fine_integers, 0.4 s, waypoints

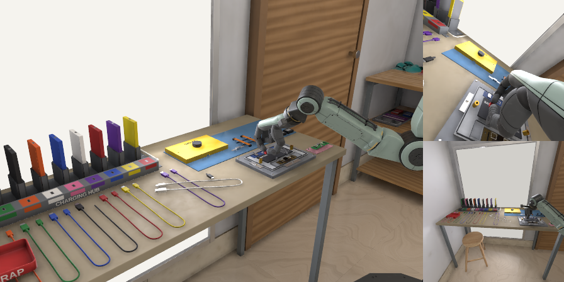R 554 -188 840, 4 -6 -100, 59 -80 7, 0, tips 22 44 129, 25 67 130, 8 54 76, -13 52 67. Base. Camera 767 991 1388, -2 -92 -39, -100 1 1
55415,-18810,84024,29183,9649,380,0,2227,4357,12869,2522,6712,13038,814,5375,7563,-1337,5183,6722,0,0,0

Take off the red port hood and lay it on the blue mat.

64927,-20365,83974,29093,9762,440,0,2241,4921,12611,2559,6286,12786,815,5350,7567,-1334,5205,6691,-6,0,-2
